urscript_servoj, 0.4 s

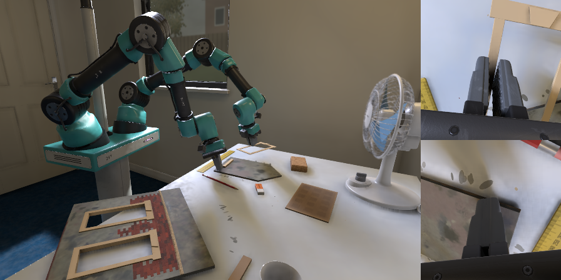R joints -15 56 120 -113 36 24, 609 -38 25, 40 -15 -90, -91 -18 -37, 0. L joints -1 55 83 119 -47 102, 701 216 69, 22 35 -91, 85 -53 0, 9. Camera 864 -856 396, -32 90 -29, 94 34 1
servoj([-0.2547, 0.9820, 2.1023, -1.9683, 0.6244, 0.4133]) # right
rq_move(255) # right
servoj([-0.0204, 0.9515, 1.4401, 2.0686, -0.8277, 1.7838]) # left
rq_move(231) # left

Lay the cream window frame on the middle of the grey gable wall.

servoj([-0.2515, 0.9914, 2.0980, -1.9692, 0.6292, 0.4116]) # right
servoj([-0.0677, 0.9630, 1.4529, 2.0719, -0.6168, 1.3345]) # left
rq_move(254) # left
